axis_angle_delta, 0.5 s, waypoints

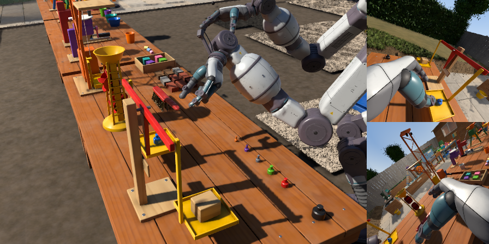R 756 41 327, 20 88 -42, 97 -23 -2, 119, tips 21 -14 152, 30 130 154, 6 130 155. L 720 504 217, 57 56 -61, 70 -71 0, 33, tips 21 -21 154, 22 -95 155, 9 -54 93. Camera 374 1413 694, 33 -80 -50, -93 -36 -3

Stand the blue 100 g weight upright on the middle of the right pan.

done
